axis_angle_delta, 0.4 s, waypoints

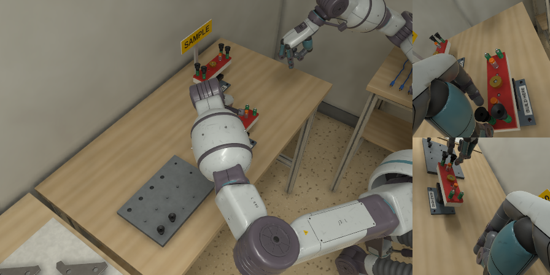R 680 -36 238, 0 0 -100, 52 86 0, 0, tips 29 54 100, 26 60 154, 9 55 93. L 679 339 182, -2 5 -100, -48 88 5, 20, tips 21 -30 153, 23 -86 155, 9 -54 93. Camera 92 997 1123, 47 -47 -75, -71 -71 0

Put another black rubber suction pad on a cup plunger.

right position: 0.0 0.0 0.0; thumb: 0.0 0.1 0.1; index: 0.0 -0.1 0.0; middle: 0.0 0.0 0.0
left position: -0.6 2.1 4.9; rotation: -0.04 -0.04 1.00 1.5; gripper: 2.0; thumb: 0.0 0.0 0.0; index: 0.0 0.0 0.0; middle: 0.0 0.0 0.0
